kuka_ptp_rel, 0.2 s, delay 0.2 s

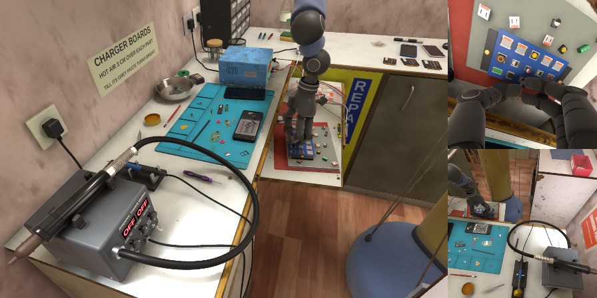R joints 72 67 -113 122 -48 -32 49, 526 -376 799, 18 4 -98, 9 99 6, 1, tips 0 -13 159, 15 12 161, -15 9 159. Torso joints 853. Base. Camera 943 229 1382, -21 -72 -66, -95 31 -4

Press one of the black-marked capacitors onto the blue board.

PTP_REL {A1 -0.10, A2 0.06, A3 -0.03, A4 -0.08, A5 0.30, A6 0.25, A7 -1.24}
GRIP(0.0)
SET_index({index_x 0.0, index_y -1.1, index_z -0.4})
